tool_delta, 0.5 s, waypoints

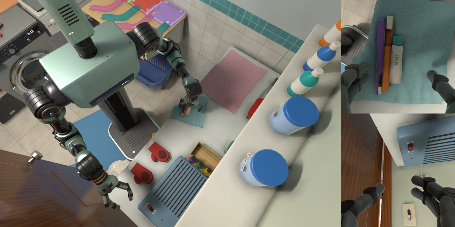R -208 939 -44, 49 64 -58, 76 0 64, 45, tips 0 -32 145, 12 31 146, -12 30 146. L 122 1132 487, 1 100 0, 95 -1 -30, 99, tips 0 58 146, 12 -57 147, -12 -57 147. Base. Camera 2033, 0 93 37, 100 0 0

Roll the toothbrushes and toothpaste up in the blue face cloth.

R500500500500500500501t500500500i500500500m500501500 L500500512501500500501t500500500i500500500m500500500 B500500500
